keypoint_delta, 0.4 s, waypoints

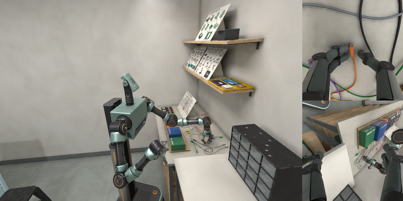R 44 769 944, 25 70 67, 2 -69 72, 126, tips 0 -75 146, 12 74 147, -12 74 147. L 469 962 1284, 5 100 2, -96 5 -29, 19, tips 0 19 146, 12 -16 147, -12 -16 147. Base. Camera 1800, -3 35 93, 100 8 0

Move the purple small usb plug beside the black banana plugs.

R500500500 L502445504505499504498499496t500499501i500500500m500499500 B500500500
